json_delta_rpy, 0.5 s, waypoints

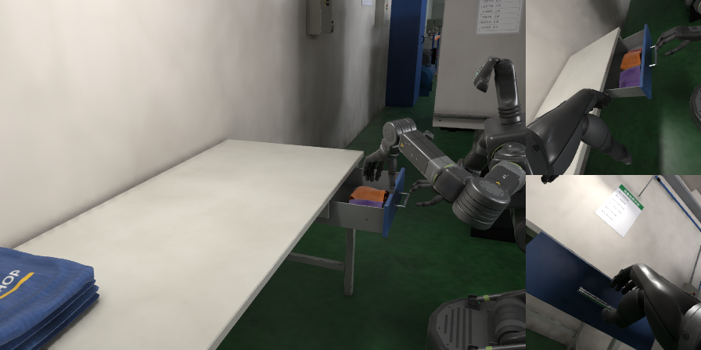R 360 -115 726, 88 0 -47, 47 0 88, 44, tips 15 18 124, 21 76 126, 4 77 126, -12 77 122, -27 79 109. L 436 263 909, 1 0 -100, -58 82 0, 96, tips 15 12 123, 21 -106 124, 4 -106 126, -12 -107 122, -27 -103 103. Base. Camera 243 1595 1405, 39 -86 -33, -91 -41 -3

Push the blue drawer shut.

{"right": {"position": {"x": -0.3, "y": -2.3, "z": -0.8}, "thumb": {"thumb_x": 0.1, "thumb_y": -0.2, "thumb_z": 0.0}, "index": {"index_x": 0.0, "index_y": 0.1, "index_z": 0.0}, "middle": {"middle_x": 0.0, "middle_y": 0.1, "middle_z": 0.0}, "ring": {"ring_x": 0.1, "ring_y": 0.5, "ring_z": 0.0}, "little": {"little_x": -0.1, "little_y": -0.5, "little_z": 0.0}}, "left": {"position": {"x": 0.0, "y": -1.0, "z": -0.1}, "thumb": {"thumb_x": 0.1, "thumb_y": 0.0, "thumb_z": 0.0}, "index": {"index_x": -0.1, "index_y": -0.6, "index_z": -0.5}, "middle": {"middle_x": 0.1, "middle_y": -0.2, "middle_z": 0.0}, "ring": {"ring_x": 0.1, "ring_y": 0.6, "ring_z": -0.1}, "little": {"little_x": 0.0, "little_y": -0.2, "little_z": -0.1}}, "base": {"forward": 0.1, "left": 0.0, "turn_left": 0.0}}
